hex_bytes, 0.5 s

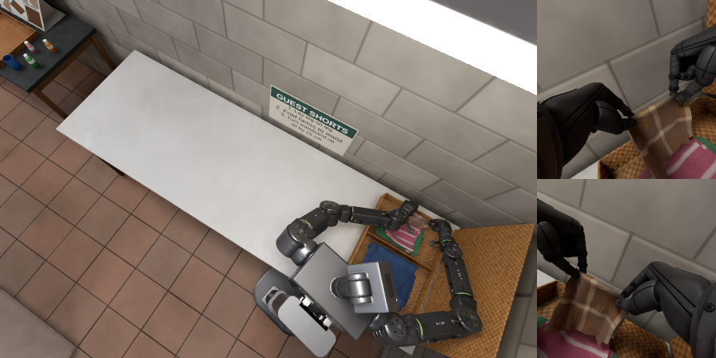R 823 1380 289, -17 86 48, 44 -38 82, 0, tips 15 30 105, 14 42 105, 5 38 53, -8 36 47, -18 35 42. L 744 1378 341, 51 86 5, -57 38 -73, 0, tips 14 -33 105, 16 -44 106, 6 -38 53, -8 -36 47, -18 -35 42. Base. Camera 1583, 3 94 34, 100 -3 0

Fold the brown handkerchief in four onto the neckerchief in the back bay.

76191F8BF79880C7B4FFF8008008008008008008008008008008008008008008007BB6FD8E387080182BFFF800800800800800800800800800800800800800800800800800800
